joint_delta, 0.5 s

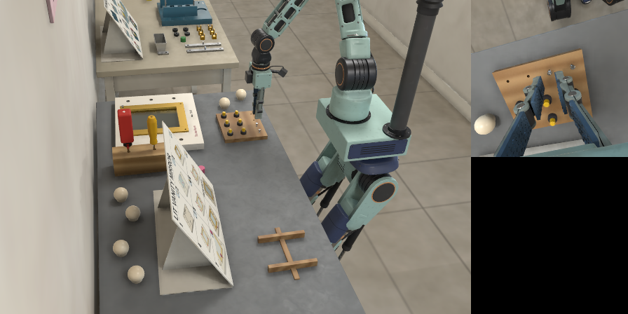R joints 93 33 61 135 -51 38 6, 285 -215 82, 0 -1 -100, -1 100 -1, 22. Torso joints 375. Base. Camera 754 1397 1109, -19 -78 -59, -98 21 3

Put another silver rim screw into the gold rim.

R437531421505431458557500
